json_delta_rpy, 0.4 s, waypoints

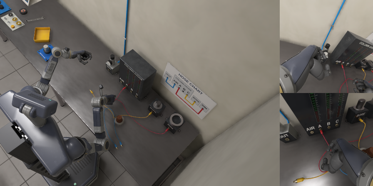R 514 49 87, 17 59 -79, 80 -55 -23, 14, tips 17 27 106, 17 68 108, 6 44 74, -10 40 66, -22 38 59. L 556 294 236, 23 -84 -50, -97 -26 0, 10, tips 17 -29 107, 17 -65 108, 7 -43 74, -10 -40 66, -21 -39 59. Base. Camera 45 -571 1607, 39 27 -88, 71 -69 10

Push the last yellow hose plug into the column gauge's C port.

{"right": {"position": {"x": -45.3, "y": 105.6, "z": -35.2}, "rotation": {"roll": -11.9, "pitch": -4.2, "yaw": 25.8}, "thumb": {"thumb_x": 0.0, "thumb_y": -0.2, "thumb_z": 0.0}, "middle": {"middle_x": 0.0, "middle_y": -0.5, "middle_z": -0.4}, "ring": {"ring_x": -0.1, "ring_y": 0.0, "ring_z": -0.1}, "little": {"little_x": 0.9, "little_y": 0.2, "little_z": -0.7}}, "left": {"position": {"x": 0.0, "y": 0.1, "z": -0.1}, "grip": 0.11, "thumb": {"thumb_x": 0.1, "thumb_y": 0.1, "thumb_z": 0.0}, "index": {"index_x": -0.1, "index_y": 0.2, "index_z": 0.0}, "middle": {"middle_x": 0.0, "middle_y": -0.1, "middle_z": 0.2}, "ring": {"ring_x": 0.0, "ring_y": 0.0, "ring_z": 0.1}, "little": {"little_x": 0.7, "little_y": -0.3, "little_z": -0.6}}}
